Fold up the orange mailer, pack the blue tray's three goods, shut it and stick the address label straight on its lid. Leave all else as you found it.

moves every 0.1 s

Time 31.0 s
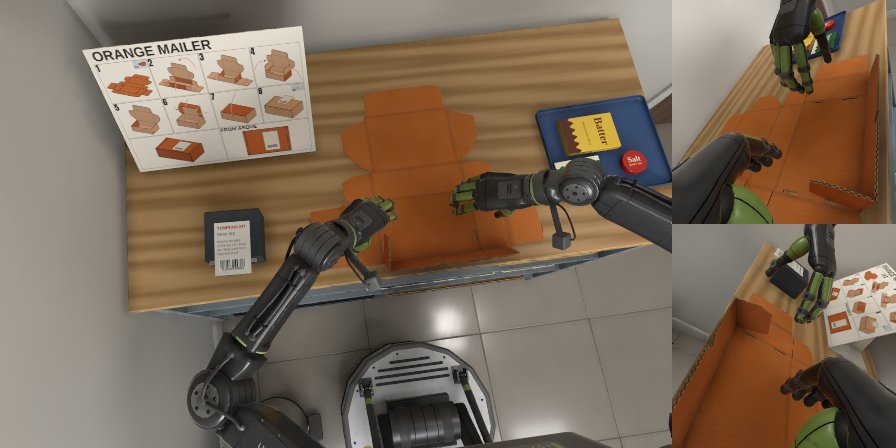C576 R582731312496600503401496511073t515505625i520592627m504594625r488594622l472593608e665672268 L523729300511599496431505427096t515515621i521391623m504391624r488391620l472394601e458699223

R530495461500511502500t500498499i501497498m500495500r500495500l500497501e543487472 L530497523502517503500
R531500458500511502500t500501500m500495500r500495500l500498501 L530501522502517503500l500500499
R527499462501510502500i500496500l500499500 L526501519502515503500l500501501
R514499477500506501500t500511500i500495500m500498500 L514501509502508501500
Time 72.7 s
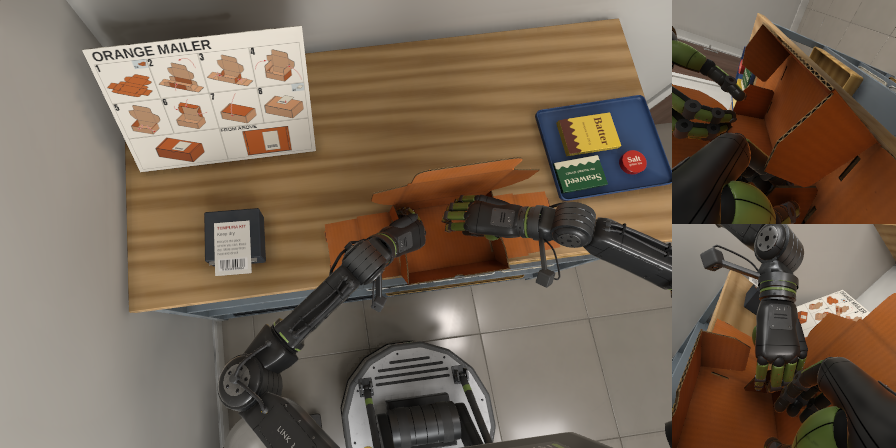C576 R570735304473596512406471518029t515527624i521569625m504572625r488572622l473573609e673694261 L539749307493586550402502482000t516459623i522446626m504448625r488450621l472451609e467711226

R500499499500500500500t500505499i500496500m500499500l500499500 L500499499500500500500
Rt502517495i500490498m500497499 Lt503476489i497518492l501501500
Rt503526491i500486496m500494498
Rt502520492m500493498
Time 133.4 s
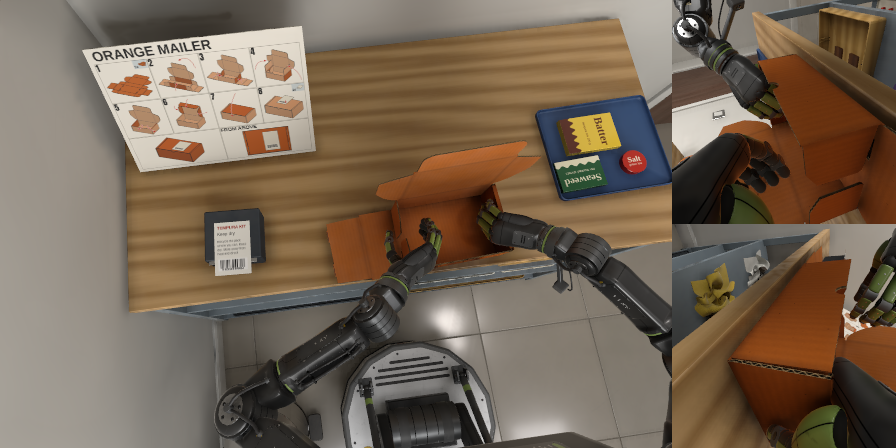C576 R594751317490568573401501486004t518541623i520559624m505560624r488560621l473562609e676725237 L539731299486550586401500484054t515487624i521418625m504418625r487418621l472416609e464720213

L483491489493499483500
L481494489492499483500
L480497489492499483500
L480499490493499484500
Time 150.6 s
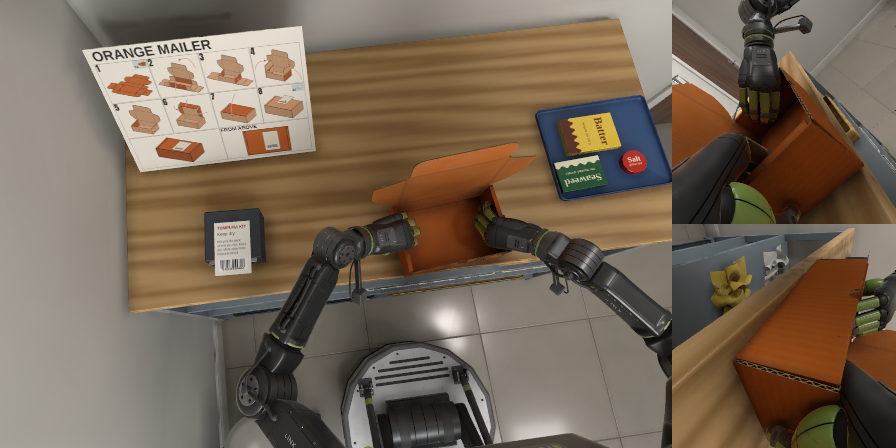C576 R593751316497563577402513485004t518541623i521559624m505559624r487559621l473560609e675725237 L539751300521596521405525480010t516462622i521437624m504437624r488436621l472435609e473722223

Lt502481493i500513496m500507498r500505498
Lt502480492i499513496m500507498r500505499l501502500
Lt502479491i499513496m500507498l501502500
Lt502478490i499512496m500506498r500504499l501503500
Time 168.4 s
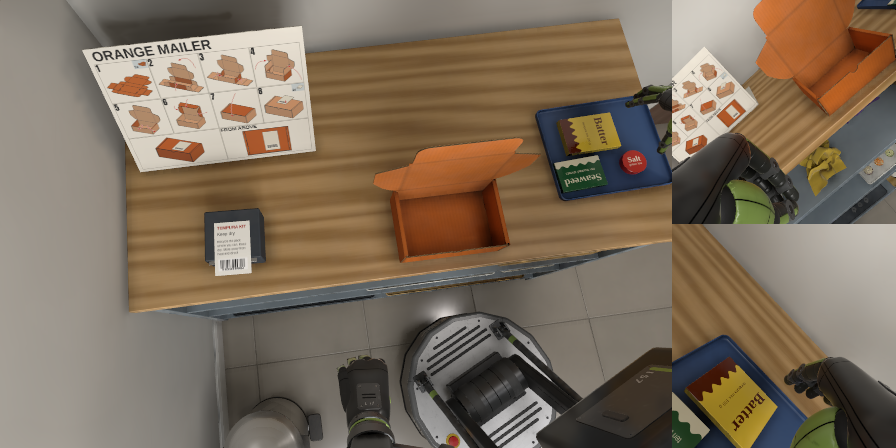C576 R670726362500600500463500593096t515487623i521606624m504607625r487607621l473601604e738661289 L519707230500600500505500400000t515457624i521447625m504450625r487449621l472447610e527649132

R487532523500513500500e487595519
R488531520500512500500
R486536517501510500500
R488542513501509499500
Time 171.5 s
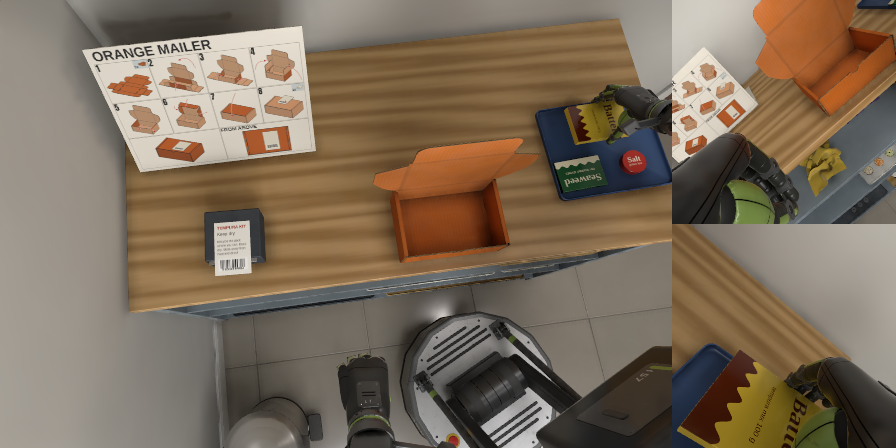C576 R660739371500600500481500598085t515499625i521598626m504599626r487599622l472597606e724702299 L519707231500600500505500400000t515457624i521447625m504450625r487449621l472447610e527649132

R495469490500491500500
R491474483500485500500
R487480477500482500500
R487487476500483500500
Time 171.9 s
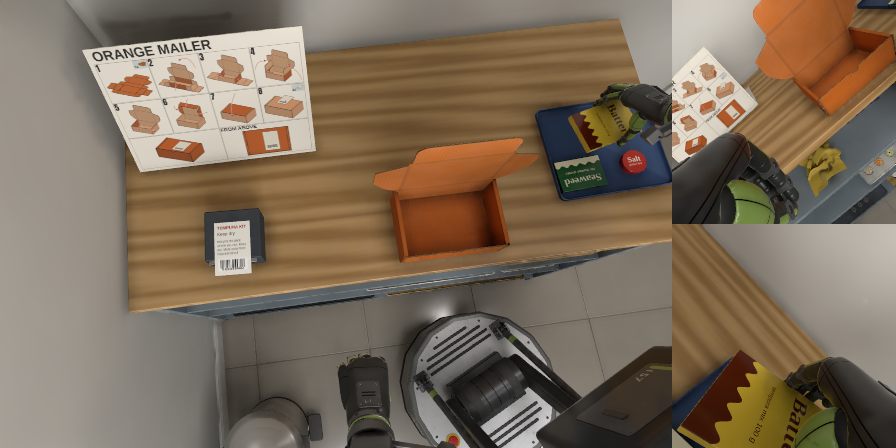C576 R655729363500600500460500592085t515499626i521598626m504599626r488599622l472597606e727696299 L519707231500600500505500400000t515457624i521447625m504450625r487449621l472447610e527649132

R492494485500490500500
R497498495
R499499499499500501500
R500499500
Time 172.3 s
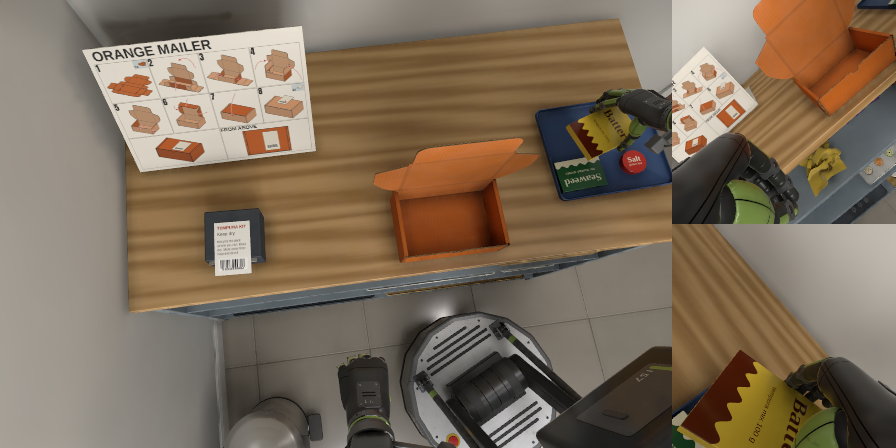C576 R654728361500600500455500589085t515499626i521598626m504599626r488599622l472597606e728695298 L519707231500600500505500400000t515457624i521447625m504450625r487449621l472447610e527649132

hold
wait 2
R501499499t499523501i500484502
hold
hold
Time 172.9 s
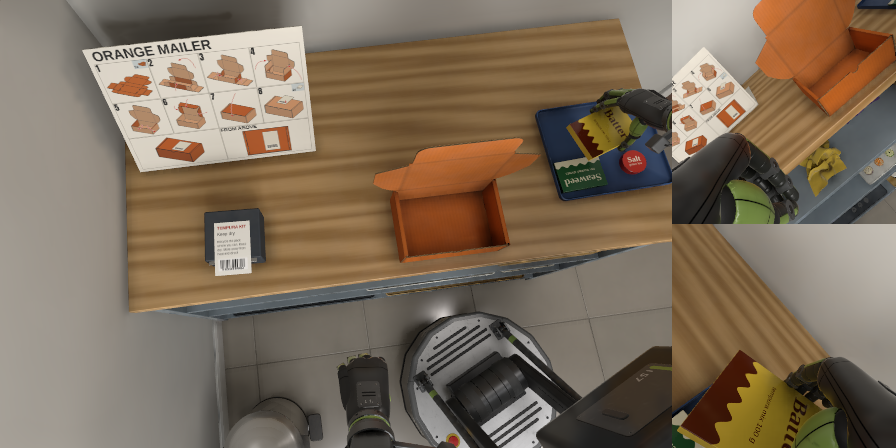C576 R654728361500600500455500589085t515499625i521598626m504599626r488599622l472597606e728695298 L519707231500600500505500400000t515457624i521447625m504450625r487449621l472447610e527649132

R499498497500499500500
R493498487500492500500
R487497476500485500500
R484498471501482500500
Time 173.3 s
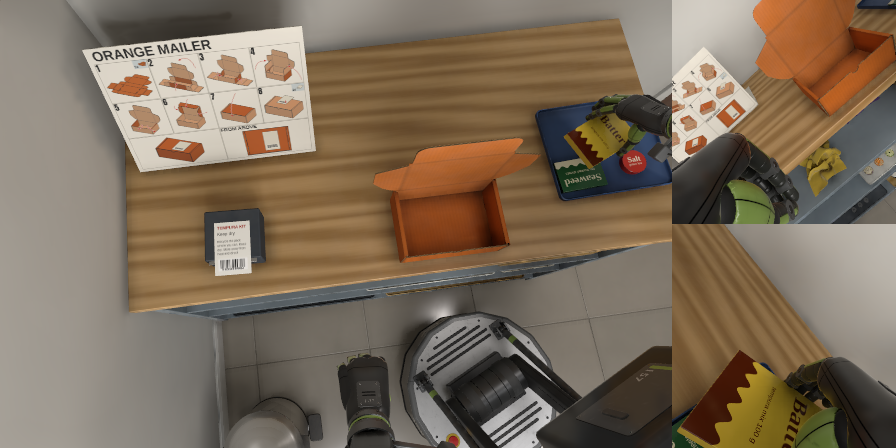C576 R651728356500600500445500583085t515499625i521598626m504599626r488599622l472597606e729693297 L519707231500600500505500400000t515457624i521447625m504450625r487449621l472447610e527649132

R483499470500482500500
R483499470500482500500
R483498470500482500500
R484499470500482500500
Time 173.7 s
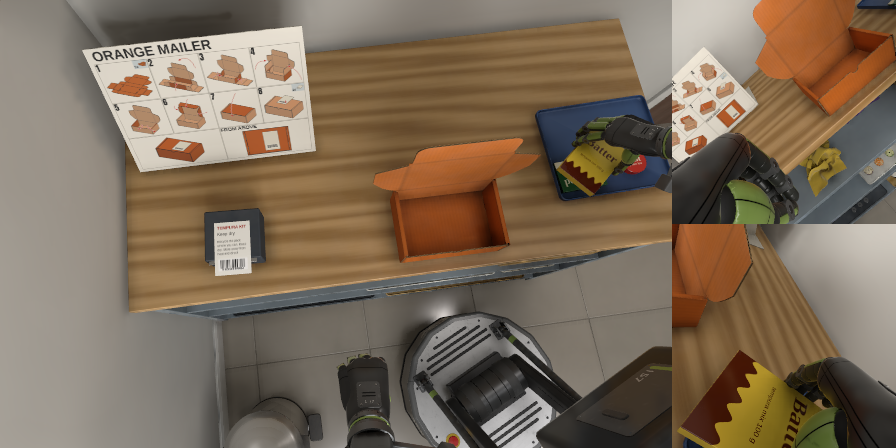C576 R644728342501600501424500565085t515499625i521598626m504599626r488599622l472597606e731692296 L519707231500600500505500400000t515457624i521447625m504450625r487449621l472447610e527649132

R483499471500482501500
R483499471499482501500
R483499471499482500500
R482499472500482500500
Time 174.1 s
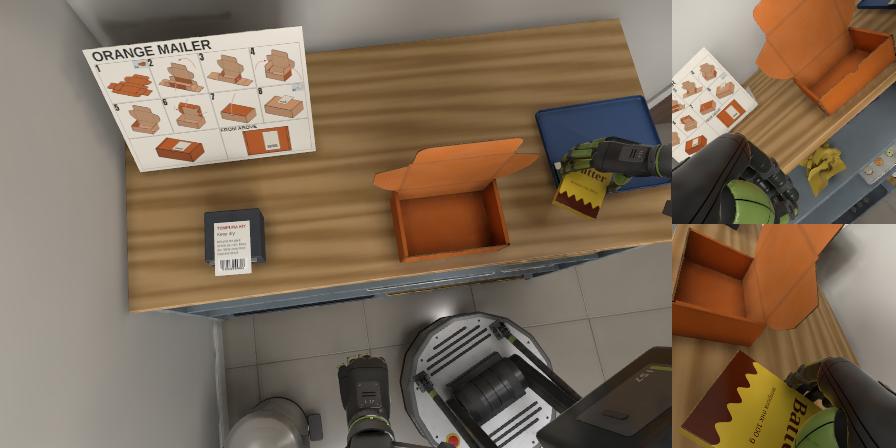C576 R636728329500600500409500541085t515499625i521598626m504599626r488599622l472597606e729695297 L519707231500600500505500400000t515457624i521447625m504450625r487449621l472447610e527649132

R481499473500482500500
R478499476500482500500
R476499478500483500500
R473499481500482500500
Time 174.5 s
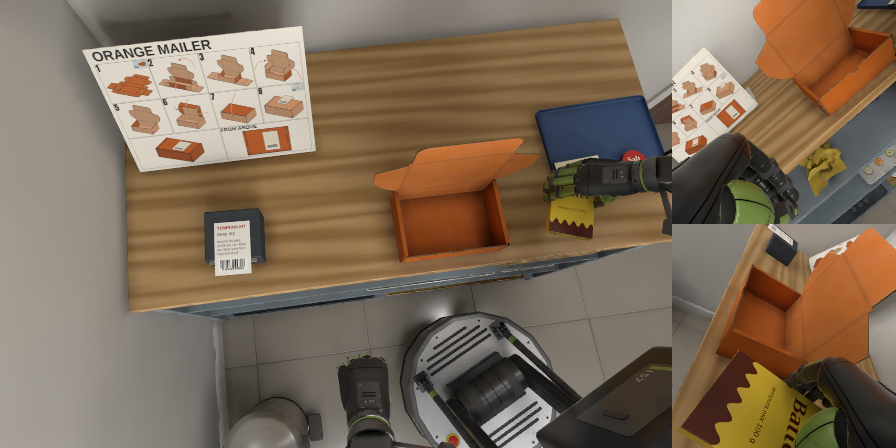C576 R627728318500600500401500515085t515499625i521598626m504599626r488599622l472597606e721702302 L519707231500600500505500400000t515457624i521447625m504450625r487449621l472447610e527649132

R471499484500482500500
R469498488500483501500
R469498491500485501500
R468499494499491500500
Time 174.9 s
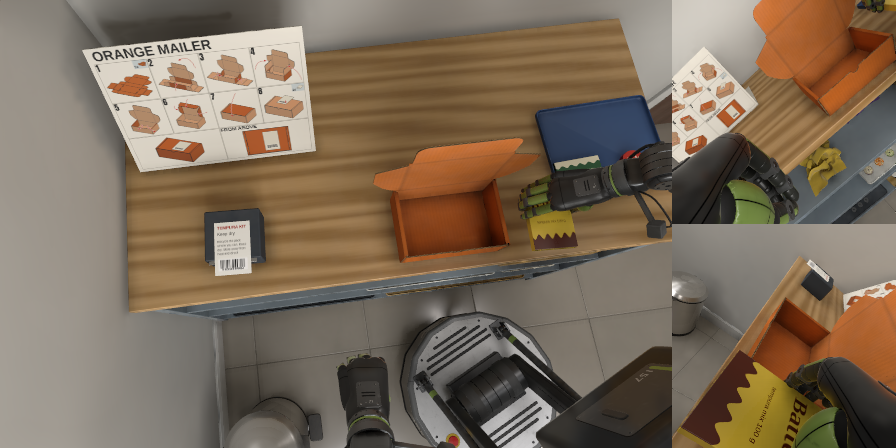C576 R613728313500600500401500489085t515499625i521598626m504599626r488599622l472597606e705710308 L519707231500600500505500400000t515457624i521447625m504450625r487449621l472447610e527649132

R468499495
R468499496
R468498497
R468499497
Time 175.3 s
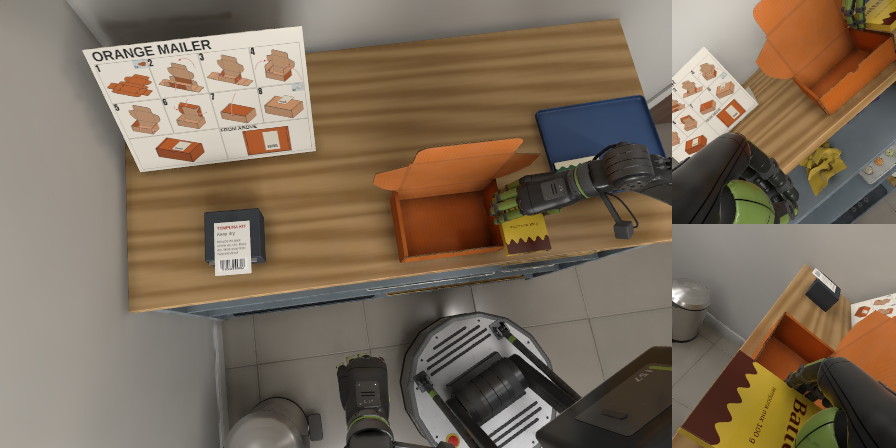C576 R598728311501600499401501487085t515499625i521598626m504599626r488599622l472597606e688713312 L519707231500600500505500400000t515457624i521447625m504450625r487449621l472447610e527649132

R468499497
R468499499
R468500500
R468502501t501523501i500483502m499497500
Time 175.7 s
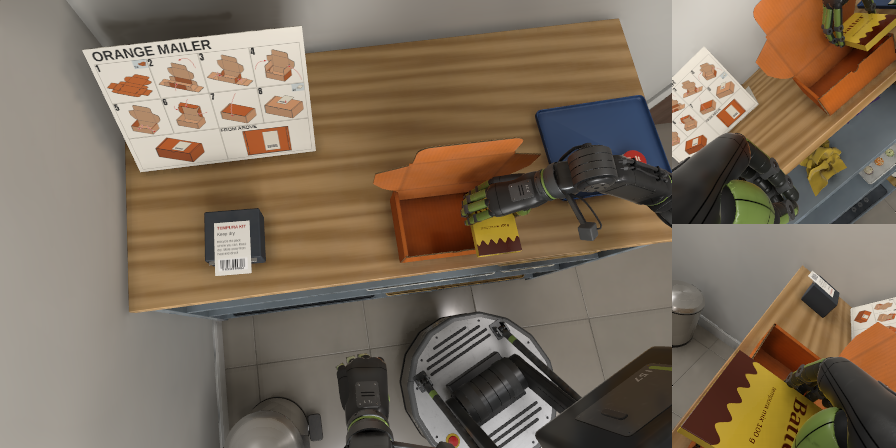C576 R583729310501600500401501487085t515499625i521598626m504599626r488599622l472597606e674713313 L519707231500600500505500400000t515457624i521447625m504450625r487449621l472447610e527649132

R469503502
R469503504
R471503505
R483502504
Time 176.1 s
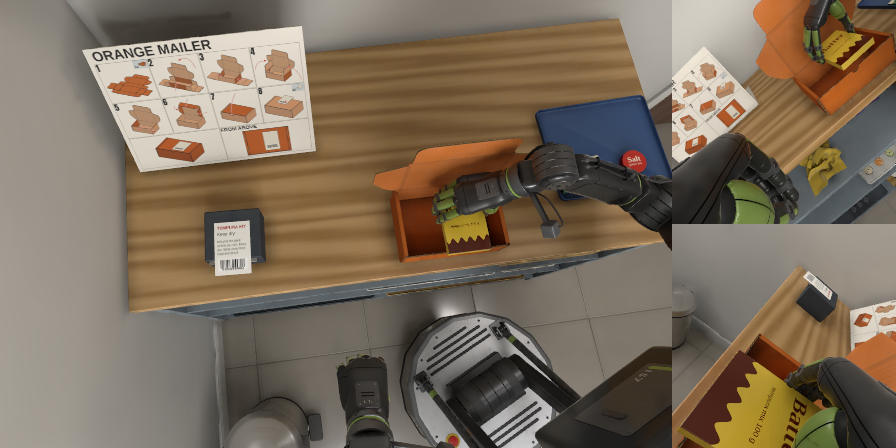C576 R569731312501600500401501487085t515499625i522598626m503599626r488599622l472597606e661713313 L519707231500600500505500400000t515457624i521447625m504450625r487449621l472447610e527649132

hold
hold
hold
hold
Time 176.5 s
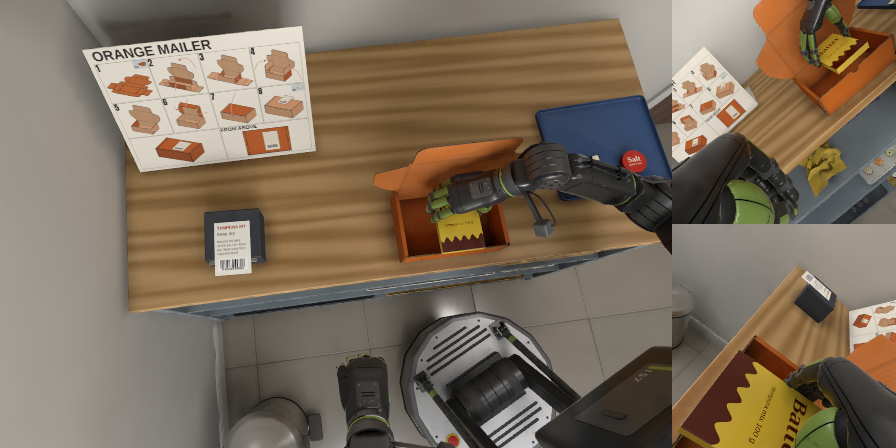C576 R568731312500600500401500487085t515499625i522598626m503599626r488599622l472597606e660712313 L519707231500600500505500400000t515457624i521447625m504450625r487449621l472447610e528649132

hold
R499505507t500521501
R498512513500501501500
R500523509t500520501i500485502m500498500
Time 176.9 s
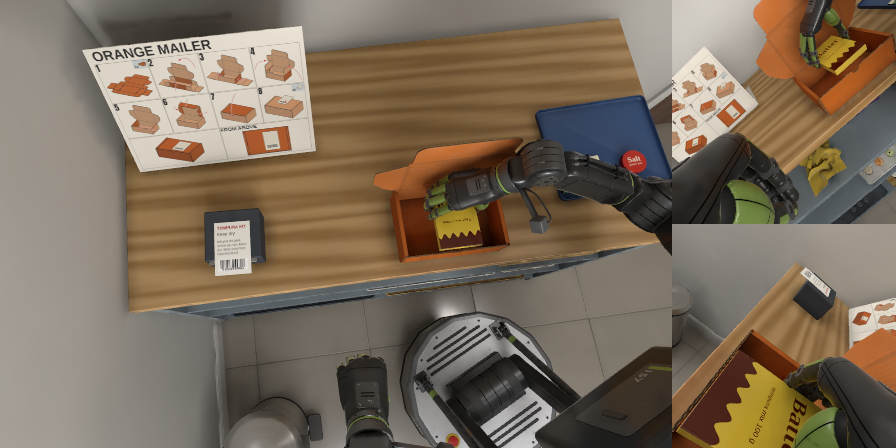C576 R567734315500600500401500487085t515498625i522598626m503599626r488598622l472597606e660713312 L519707231500600500505500400000t515457624i521447625m504450625r487449621l472447610e527649132

R501533503
R501538500
R501537499t500519501r500496500
R501527500
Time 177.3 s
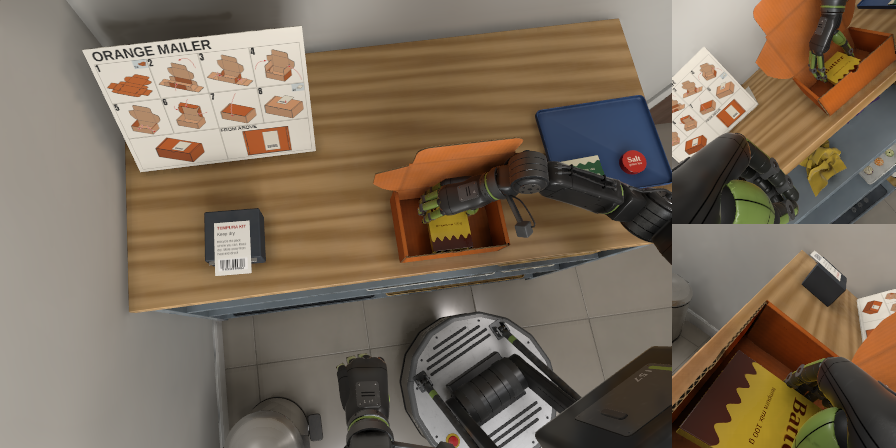C576 R567750316500600500401500487085t515498625i522598626m503599626r488598622l472597606e662720308 L519707231500600500505500400000t515457624i521447625m504450625r487449621l472447610e527649132

R501516500t500514502i500489502m500499500r500497500
Rt500505501i500497501r500499500
R502501499t500499500i500501500m500501500r500501500l500501500
Rt500498500i500503500m500504500r500503501l500503499
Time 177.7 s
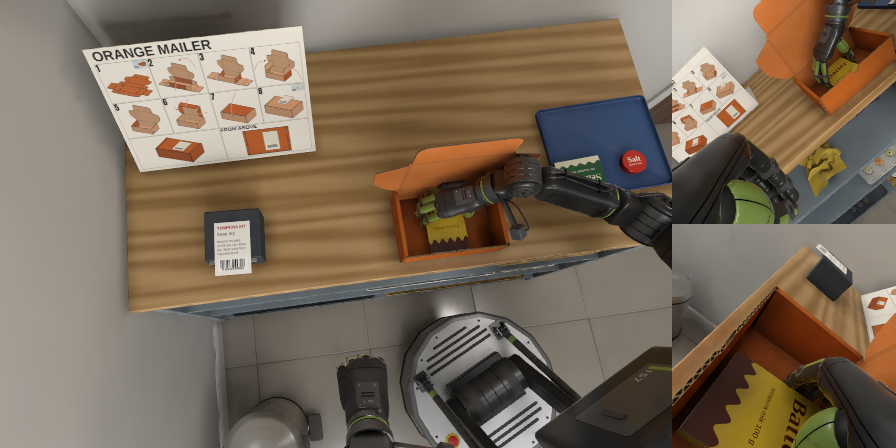C576 R567754316500600500401500487088t515496625i522599626m503599625r488599622l472598606e663721307 L519707231500600500505500400000t515457624i521447625m504450625r487449621l472447610e527649132

R502500500t500497499i500503499m500505500r500504501l500503498
Rt500498500
Ri500501500
hold
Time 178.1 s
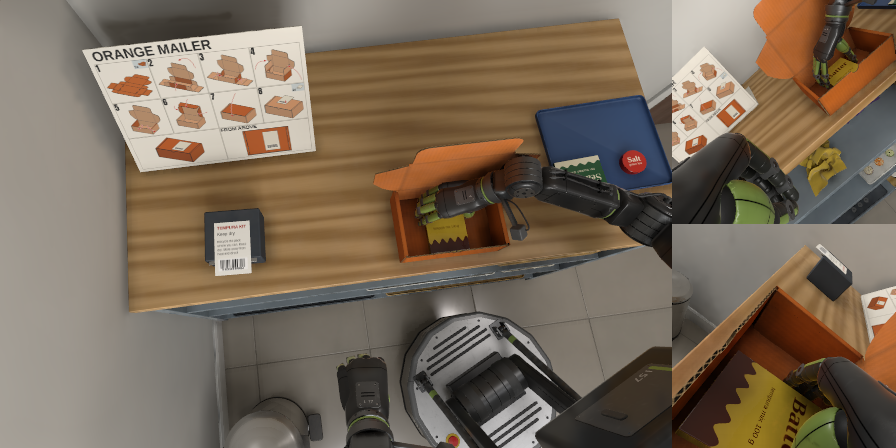C576 R567754316500600500401500487094t515494625i522602625m503603625r488603623l472600604e663721307 L519707231500600500505500400000t515457624i521447625m504450625r487449621l472447610e527649132

Rm500502500
hold
R501499500i500499500
R501497500t501500500
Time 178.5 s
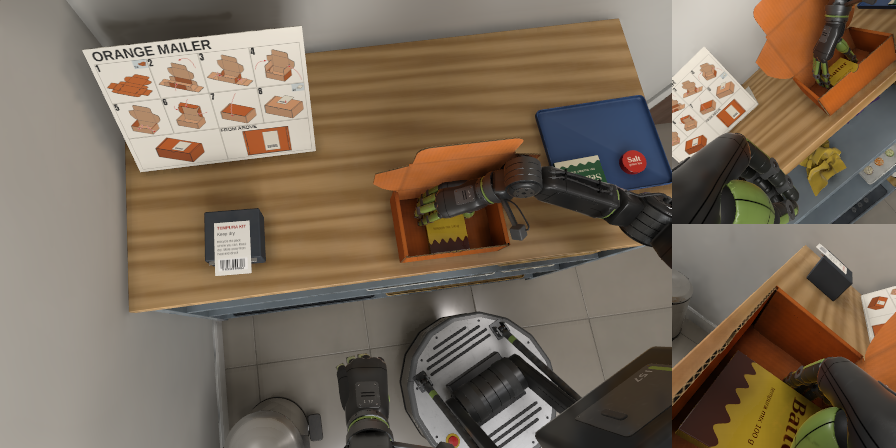C576 R567754316500600500401500487095t515493625i522602625m503605626r488603623l472601604e663721307 L519707231500600500505500400000t515457624i521447625m504450625r487449621l472447610e527649132

R501493499
R502482499500500500500m500499500
R502472500t500498500i500501500r500501499l500502499
R502468500t499497499i499502500m501500500
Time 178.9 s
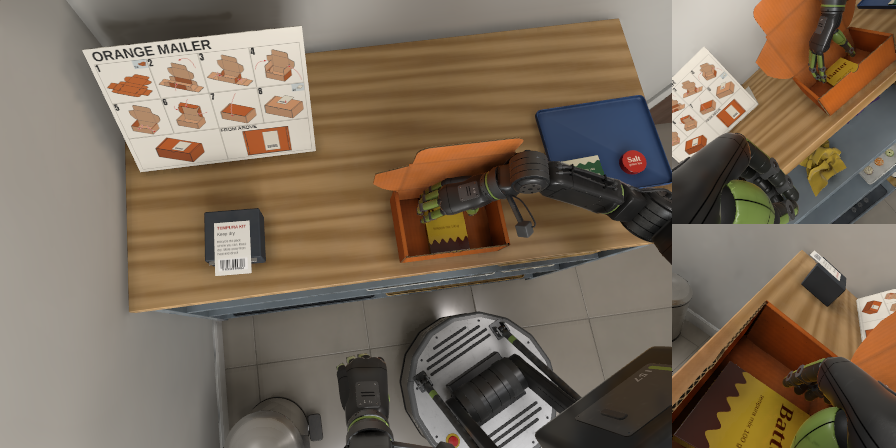C576 R567746316500600500401500488096t516492624i522603625m503604625r488603622l472602603e662719309 L519707231500600500505500400000t515457624i521447625m504450625r487449621l472447610e527649132

R502468499t499500500i499498500m501497500r500498499
R504469499t500506501i499495501m501499500l500498501
R508470498t500502501i500499500m500497500l500501500
R514474497t500506501m500499500l500499501
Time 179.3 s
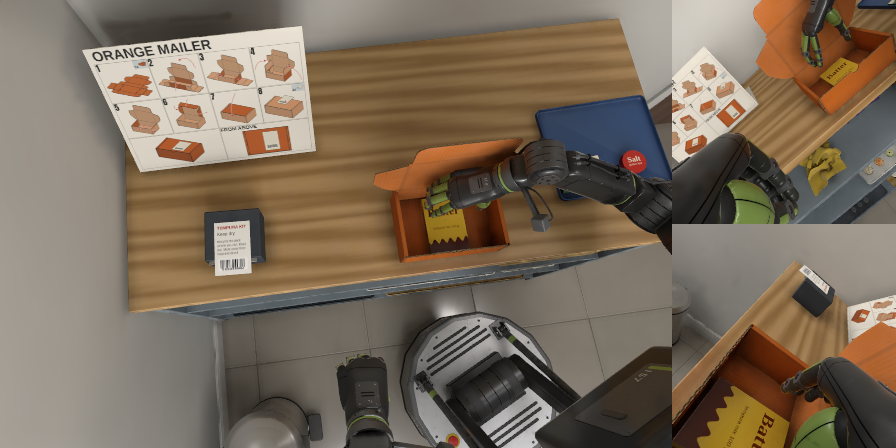C576 R569733315500600500401500488088t515495625i521595627m504602625r488601621l472603603e661714312 L519707231500600500505500400000t515457624i521447625m504450625r487449621l472447610e527649132

R521479496t500497499m500498500l500501500
R527485495t500505501l500498501
R530492495t500496499
R531496495i500508498
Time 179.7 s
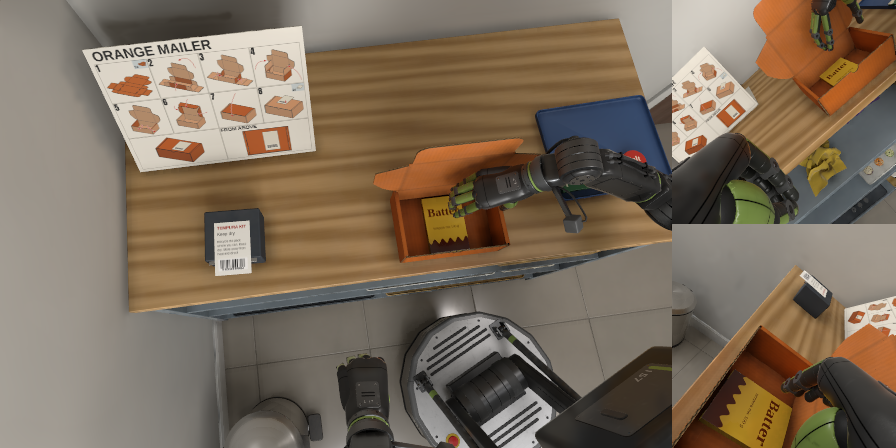C576 R581728313500600500401500488088t515496625i521596627m504600625r488601621l473599605e670713314 L519707231500600500505500400000t515457624i521447625m504450625r487449621l472447610e527649132

R529497496
R518498498i500505498
Ri500500499 Lt501496499
Ri500498500
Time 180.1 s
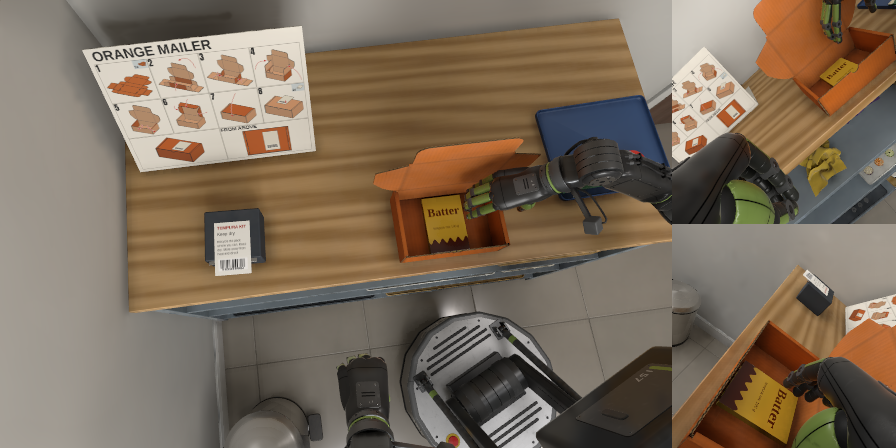C576 R587727313500600500401500488093t515493624i521601625m504600625r488601621l473599605e677713314 L519707231500600500505500400000t515457624i521447625m504450625r487449621l472447610e527649132

hold
R504499499
R515499499500505500500
R527499499500511500500
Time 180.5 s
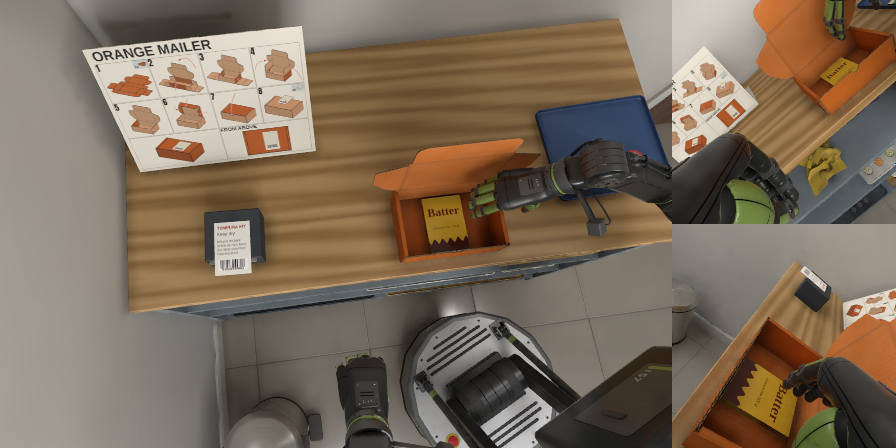C576 R590727313500600500400500493093t515493624i521600625m504600625r488601621l473599605e679713313 L518707231500600500505500400000t515457624i521447625m504450625r487449621l472447610e527649132

R532499499500515500500
R532499499500517500500
R531499499500518500500 Lt500497498i500502499
R531500500500518499500
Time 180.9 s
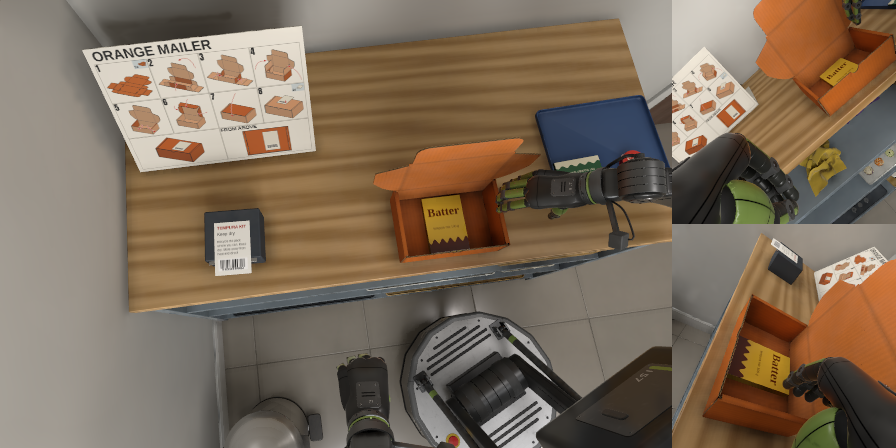C576 R604727313500600500402499519093t515493624i521600625m504600625r488601621l473599605e694713311 L519707231500600500505500400000t515457624i521447625m504450625r487449621l472447610e527649132

R531500500500518499500 Lt500497499
R531500500500517500500
R532500501499517500500
R531500503499518500500
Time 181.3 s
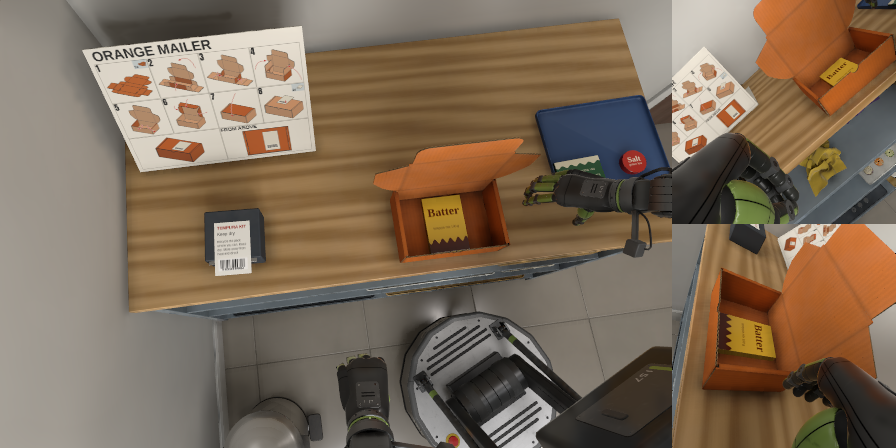C576 R618727314499600500411500545093t515493624i521600625m504600625r488601621l473599605e708710306 L519707231500600500505500400000t515457624i521447625m504450625r487449621l472447610e527649132

R530500507500518499500
R529500510500518499500 Lt501496499i500503499
R527500514500518500500
R525501518500517500500
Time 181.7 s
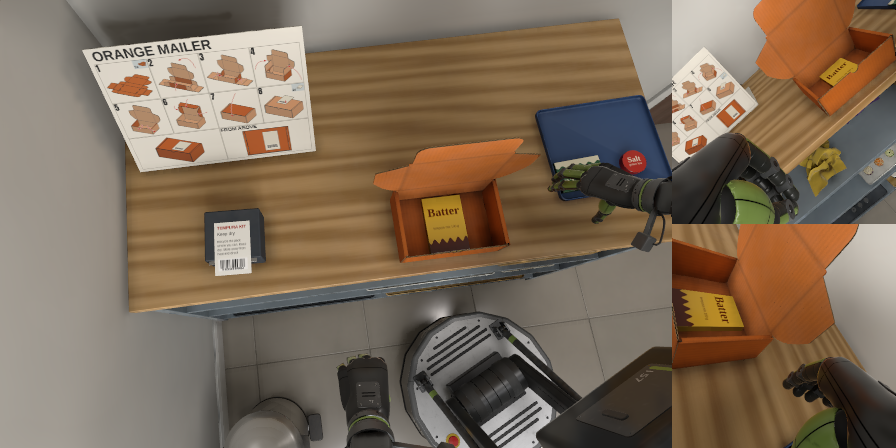C576 R630727319499600500427499568093t515493624i521600625m504600625r488601621l473599605e720705301 L519707231500600500505500400000t515457624i521447625m504450625r487449621l472447610e527649132

R522502521500517499500
R520502522499518499500
R520501523500518500500
R519501524500518500500
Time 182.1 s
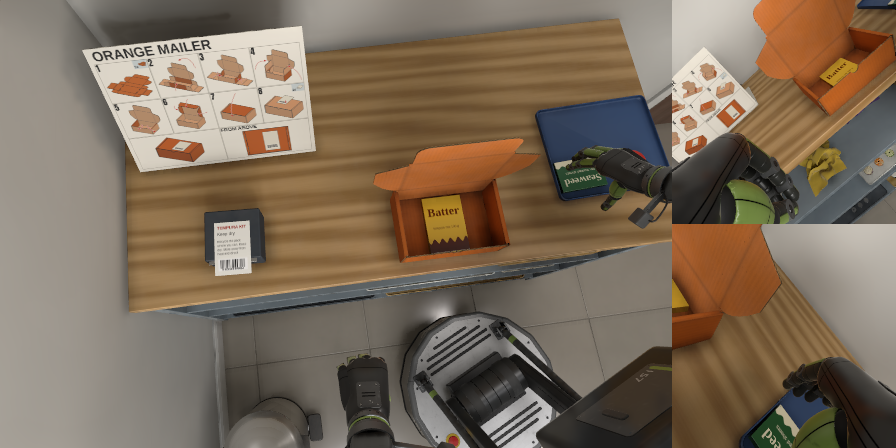C576 R639728329500600500448500585093t515493624i521600625m504600625r488601621l473599605e725700299 L519707231500600500505500400000t515457624i521446625m504450625r487449621l472447610e527649132

R519501524500518500500
R519502524500518500500
R519504524500518500500
R518506523500517499500
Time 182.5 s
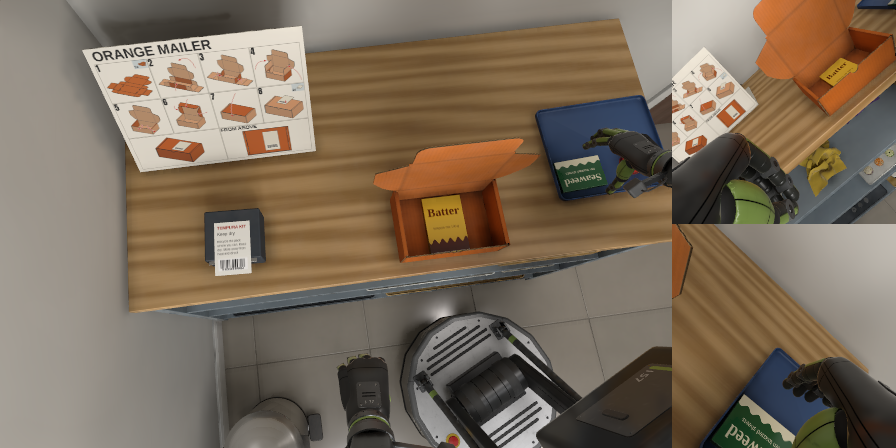C576 R647730340500600500473500596093t515493624i521600625m504600625r488601621l473599605e727699298 L519707231500600500505500400000t515457624i521446625m504450625r487449621l472447610e527649132

R514513517500511499500
R509519511
R505513505501501500500
R501504501
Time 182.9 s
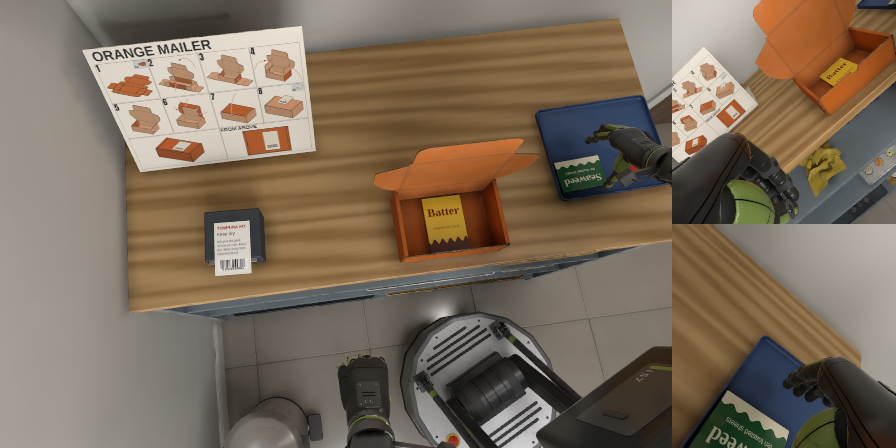C576 R650736344500600500480500598093t515493624i521600625m504600625r488601621l473599605e728700296 L519707231500600500505500400000t515457624i521446625m504450625r487449621l472447610e527649132

hold
R500499499
R500502499
R499519500
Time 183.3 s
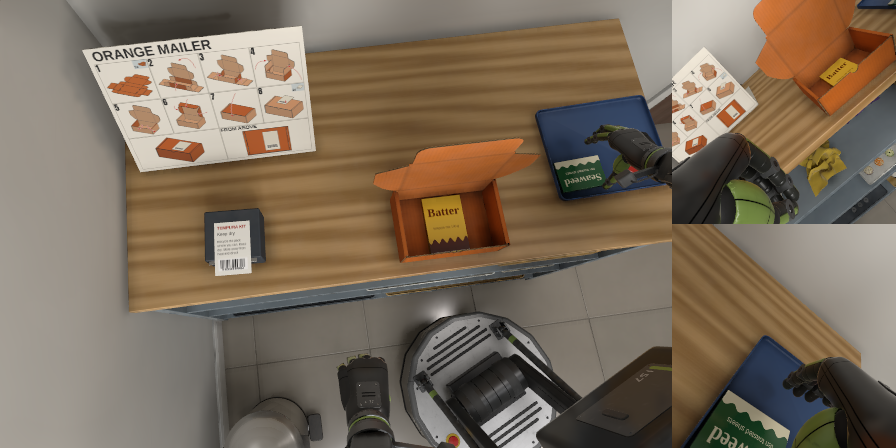C576 R650737344500600500480500598093t515493624i521600625m504600625r488601621l473599605e728700296 L519707231500600500505500400000t515457624i521446625m504450625r487449621l472447610e527649132

R499535500
R500532500
R500521500500501500500
R500514500
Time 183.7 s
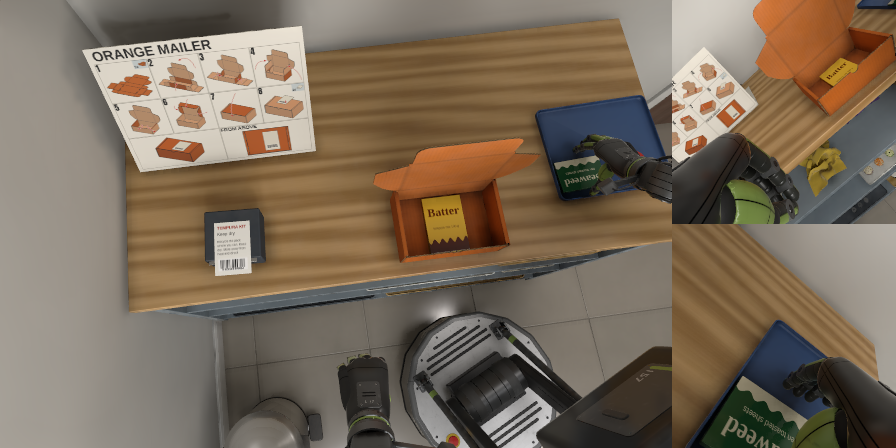C576 R650750344500600500481500598093t515493624i521600625m504600625r488601621l473599605e727705294 L519707231500600500505500400000t515457624i521446625m504450625r487449621l472447610e527649132

R500511500
R500506502
R500502504
R499503505
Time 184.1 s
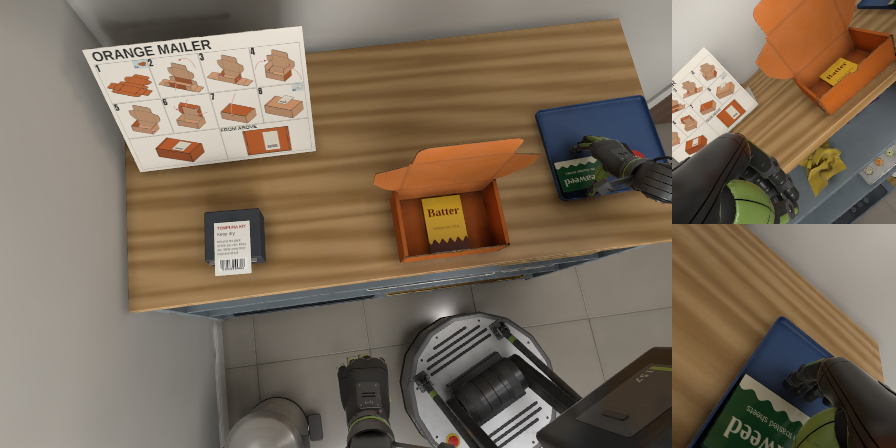C576 R650752345500600500481500598096t515490623i521600625m504600625r488601621l473599605e727707293 L519707230500600500505500400000t515457624i521446625m504450625r487449621l472447610e527649132

R499504505t500503501
R500505504
R500506502t501508502
Rt501511503
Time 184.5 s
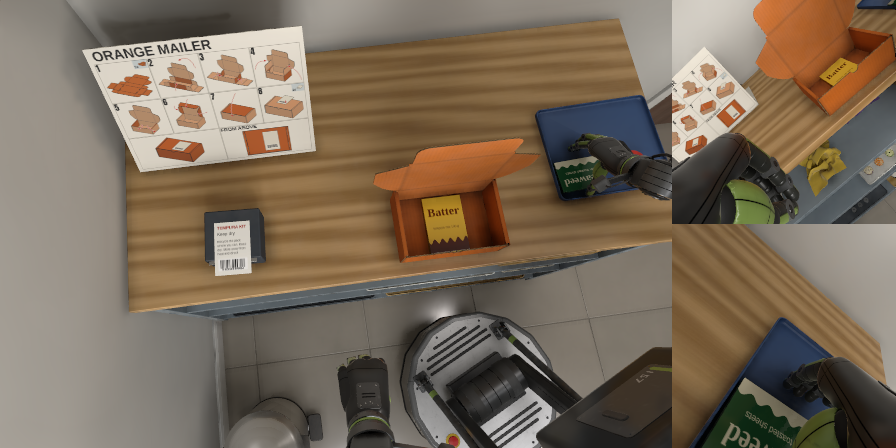C576 R649753346500600499481501598096t514486622i521600625m504600625r488601621l473599605e725708294 L519707230500600500505500400000t515457624i521446625m504450625r487449621l472447610e527649132

Rt501513502i500496500m500496500r500496500l499498501
Rt501508503i500496501m500499500
Rt501520505i500489501m500493500
Rt502531506i500485501m500491500
